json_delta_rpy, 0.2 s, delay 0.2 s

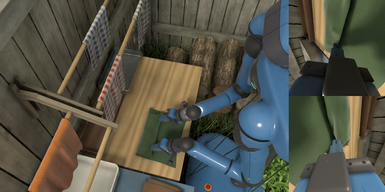R 454 -9 32, 74 0 -68, 68 0 74, 2. L 454 172 32, 74 0 -67, -67 0 -74, 2. Base. Camera 289 687 1423, 19 -50 -85, -96 -28 -5

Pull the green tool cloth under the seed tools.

{"right": {"position": {"x": 1.2, "y": 0.3, "z": -3.7}, "rotation": {"roll": 0.0, "pitch": 0.6, "yaw": 0.0}, "grip": 0.18}, "left": {"position": {"x": 0.5, "y": 0.0, "z": -3.0}, "rotation": {"roll": 0.0, "pitch": 0.4, "yaw": 0.0}, "grip": 0.18}}
